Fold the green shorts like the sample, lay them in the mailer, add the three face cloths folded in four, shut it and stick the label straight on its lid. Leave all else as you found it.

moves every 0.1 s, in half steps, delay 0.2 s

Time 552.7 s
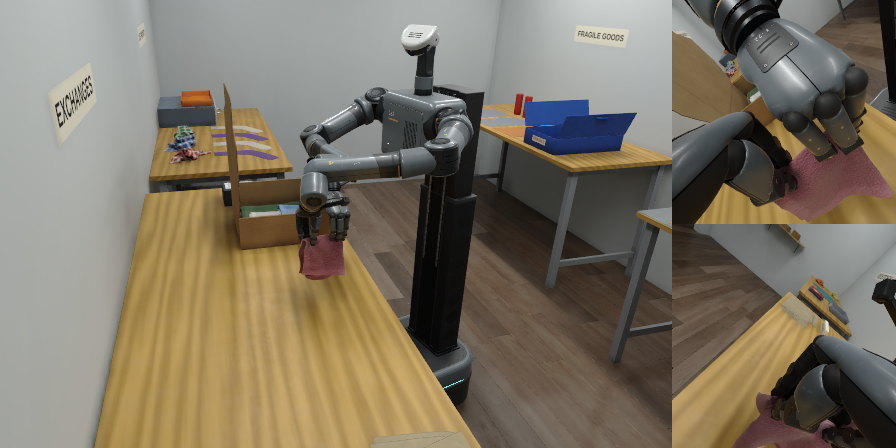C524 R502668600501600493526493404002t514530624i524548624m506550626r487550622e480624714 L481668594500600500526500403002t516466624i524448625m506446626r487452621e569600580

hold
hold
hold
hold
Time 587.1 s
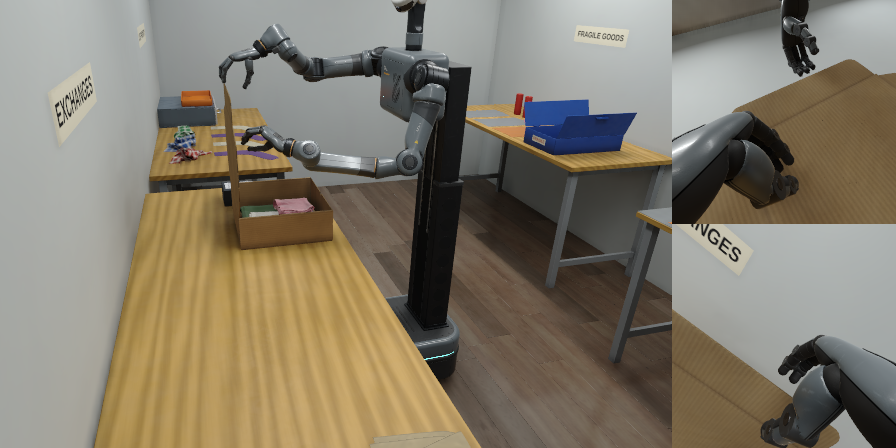C524 R404575722471595492408470476060t517508624i527585625m506585625r484585621e475574808 L421620684411542517541591492013t517468623i525438625m506438625r486438621e559633678

R504534504 L494498501
R504534502 L492498501
R502532500 L490500499
R500522500 L492500499
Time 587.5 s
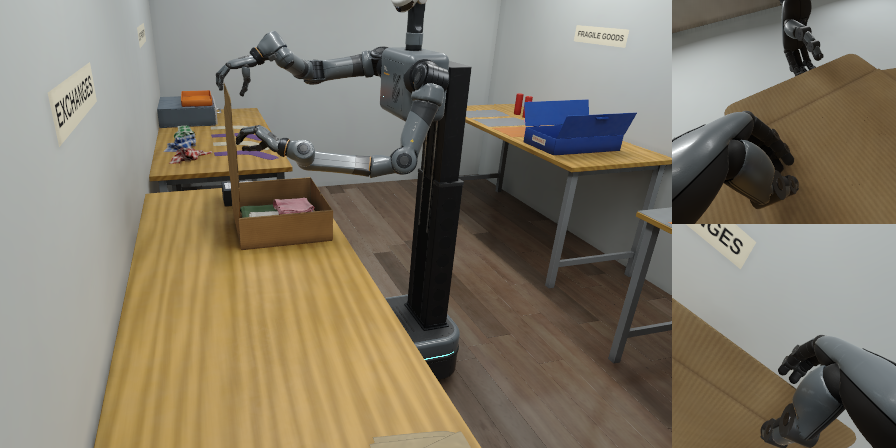C524 R404582722470595492408469476060t517508624i527585625m506585625r484585621e475578809 L419620684411542516541591492013t517468623i525438625m506438625r486438621e557633678

R500508500 L498500500
hold
hold
hold
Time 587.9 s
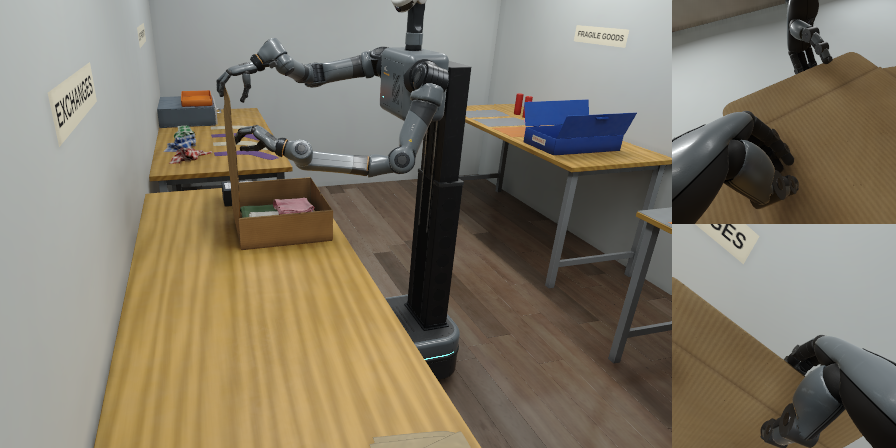C524 R404586722470595492408469476060t517508624i527585625m506585625r484585621e476580810 L417620684411542516542591492013t517468623i525438625m506438625r486438621e556632678

R508502503499500508500
R518504504495500514500
R523506506494500517500e507516530
R523506508496500518500
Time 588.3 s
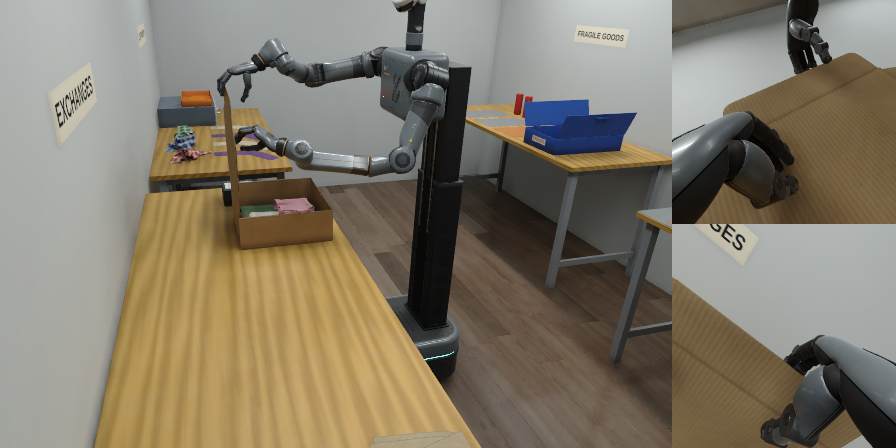C524 R405586722466594491409465476060t517508624i527585625m506585625r484585621e476582812 L417620684411542516541591493013t517468623i525438625m506438625r486438621e556632678

R523508508494500521500
R520512504492500525500i500498500 Lr500498501
R518516504492500527500i500497500 Lr500497501
R518518504494500525500
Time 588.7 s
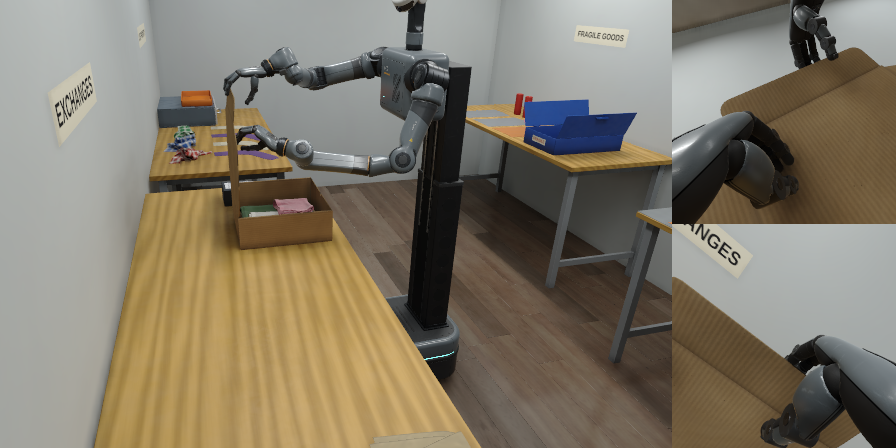C524 R410588724452587487416451478061t517508624i527587625m506585625r484585621e479587818 L418620684411542516541591492013t517468623i525438625m506438625r486440620e557632679

R518520504494500523500i500496500 Lr500496502
R516522503494500523500i499495501 Lr500495502
R512524503494500523500i499493501
R510526503494498521500e514520519 Lr499494502
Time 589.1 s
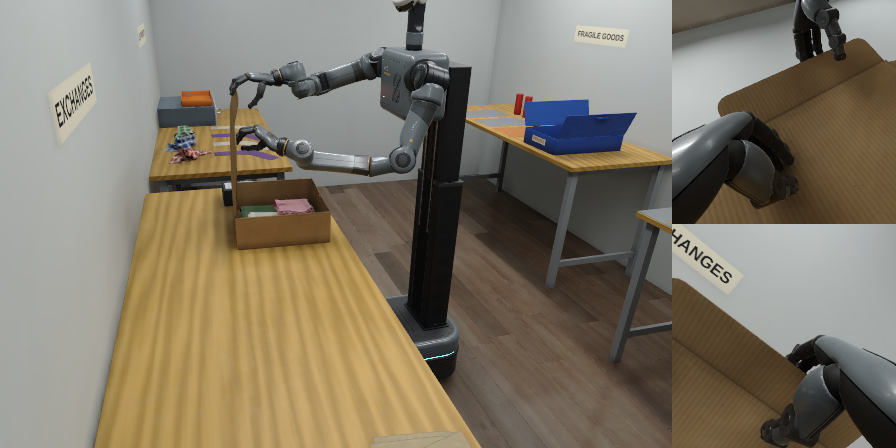C524 R413590725436575483427434481062t517508624i527589624m506585625r484585621e482593823 L418620684411542516541591492013t517468623i525438625m506438625r486441620e557632679

R508528503496500518500i499490500e512518517 Lr499493502
R506532503496500518500i499489500e513520511 Lr499492503
R504534502496500518500i499489500
R502534504497500516500i499489501 Lr499492503
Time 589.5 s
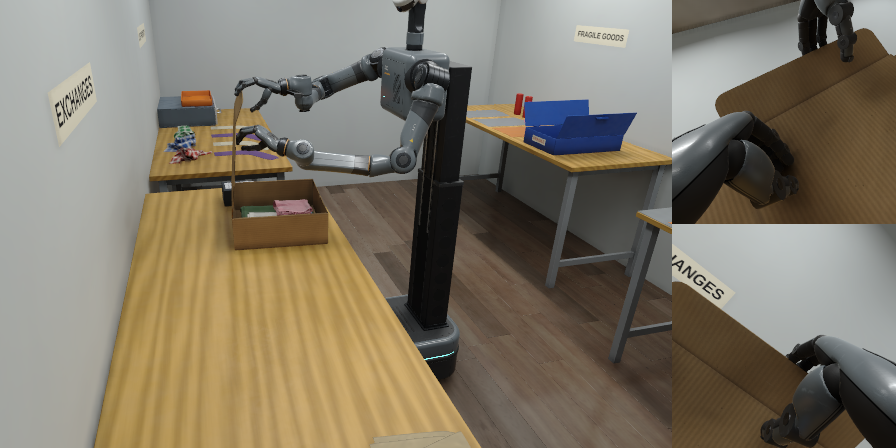C524 R416592725425563480439422484062t517508624i527589624m506585625r484585621e485597826 L418620684411542516541591493013t517468623i525438625m506438625r486440620e557633679

R500526502499500508500i499489501 Lr499492502
R496516500500500502500
Ri499491500 Lr499492502
Ri499493500
